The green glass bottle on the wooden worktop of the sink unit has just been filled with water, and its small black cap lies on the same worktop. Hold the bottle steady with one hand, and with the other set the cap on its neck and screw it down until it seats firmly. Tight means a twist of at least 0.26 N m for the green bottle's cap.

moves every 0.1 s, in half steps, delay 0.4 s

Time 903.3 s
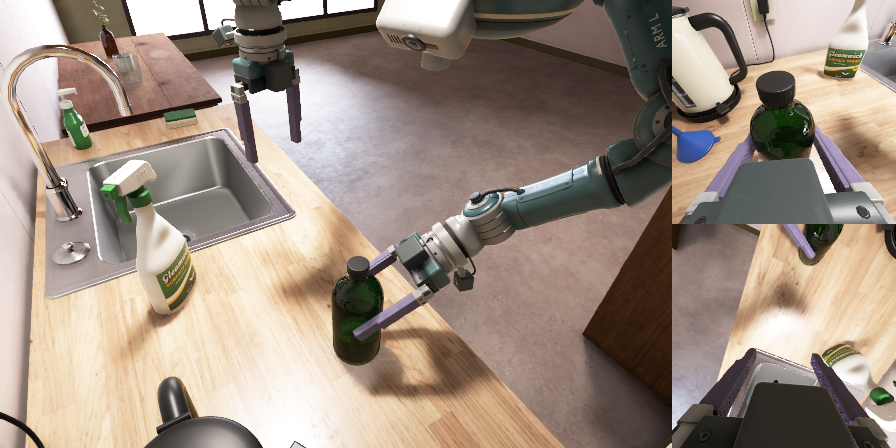C539 R475579400500600500431500427080e491521453 L504618348419554477472500596073e590547349

hold
hold
hold
L506500501
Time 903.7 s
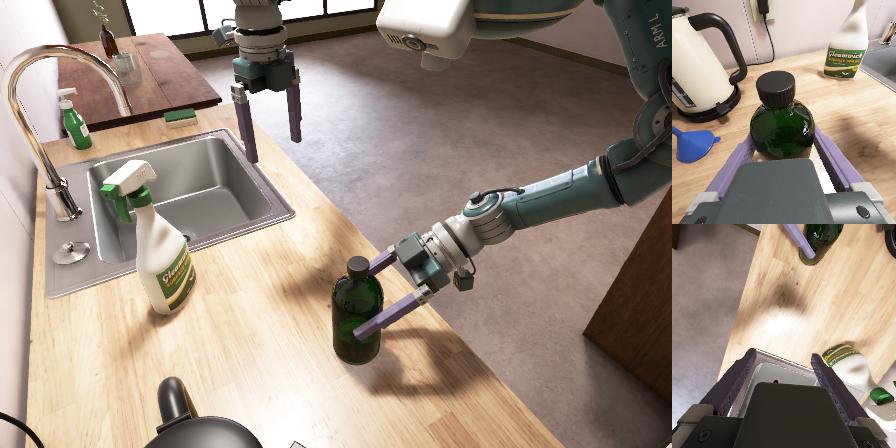C539 R475579400500600500431500427080e491521453 L504618348419554477472500596073e590547349

L514500504
L527494507
L539488510
L551480512
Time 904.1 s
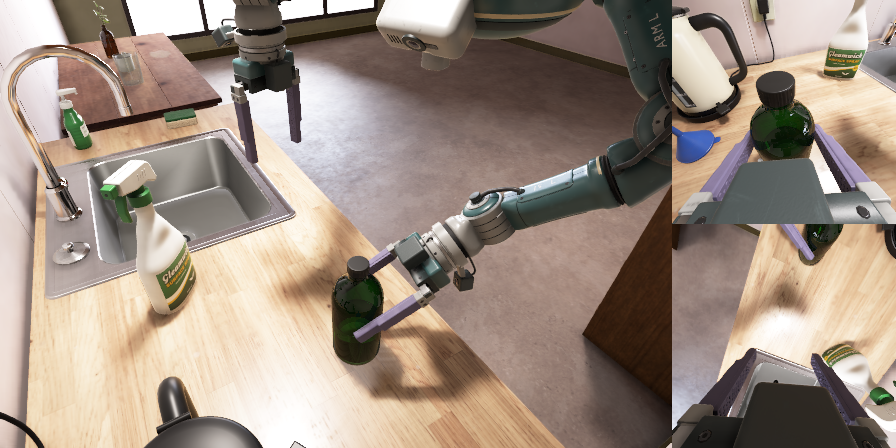C539 R475579400500600500431500427080e491521453 L504618348419554477472500596080e590547349

L557476516
L562470519
L564468519
L557474514
